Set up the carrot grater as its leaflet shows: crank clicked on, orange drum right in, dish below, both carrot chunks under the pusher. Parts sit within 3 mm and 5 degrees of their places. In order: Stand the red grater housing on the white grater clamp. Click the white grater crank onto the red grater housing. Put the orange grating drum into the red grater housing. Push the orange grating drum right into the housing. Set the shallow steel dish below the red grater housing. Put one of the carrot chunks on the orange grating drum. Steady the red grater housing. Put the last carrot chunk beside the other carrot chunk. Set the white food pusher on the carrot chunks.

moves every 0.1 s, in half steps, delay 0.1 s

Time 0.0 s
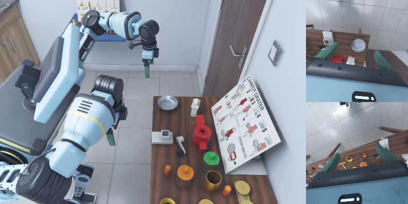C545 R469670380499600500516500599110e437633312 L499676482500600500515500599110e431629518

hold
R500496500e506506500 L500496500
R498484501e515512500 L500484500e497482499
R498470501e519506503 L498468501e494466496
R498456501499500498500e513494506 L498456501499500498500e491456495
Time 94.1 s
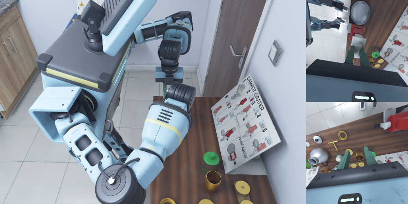C545 R523670369498600497504503600042e485630306 L519671429501600495600499496017e538625508

L500516496
L500514500
L501510502
hold
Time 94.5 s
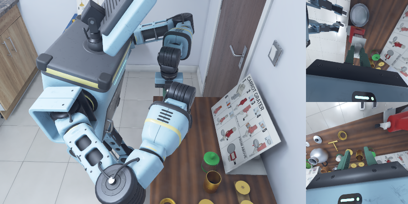C545 R523669369498600497504503600042e485630306 L519675428501600500600499496017e539625502

hold
L502504499
hold
L500504500500500500523
hold
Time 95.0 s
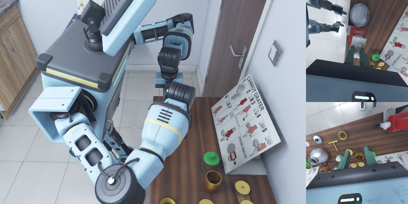C545 R523670369498600497504503600042e485630306 L519675428501600500600499496017e539625502

hold
hold
L500494500
L498462501
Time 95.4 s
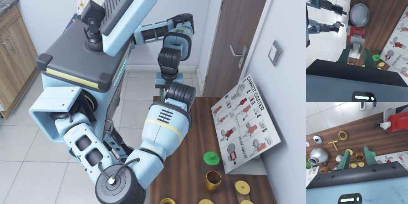C545 R523670369498600497504503600042e485630306 L519675428501600500600499496040e539625502

L495428504
L484406515e484446509
L474404527e480442521
L473420530
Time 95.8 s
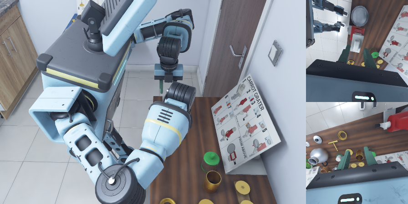C545 R523669369498600497504503600042e485630306 L517659430501600500600499496040e536615504

L475444525
L486472514
hold
hold
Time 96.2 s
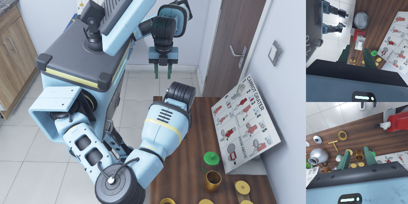C545 R523670369498600497504503600042e485630306 L513649434501600500600499496040e534611507

hold
hold
hold
hold
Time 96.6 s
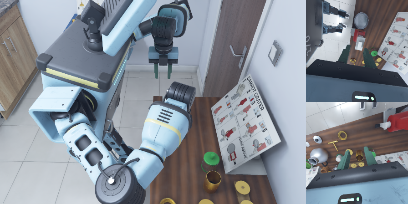C545 R523670369498600497504503600042e485630306 L513649434501600500600499496040e534611506

hold
hold
hold
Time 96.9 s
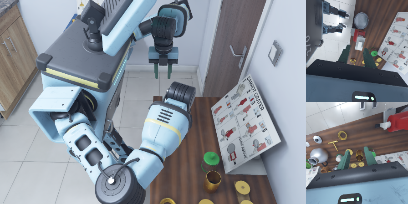C545 R523670369498600497504503600042e485630306 L513649434501600500600499496040e534611506

hold
hold
hold
hold
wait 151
done
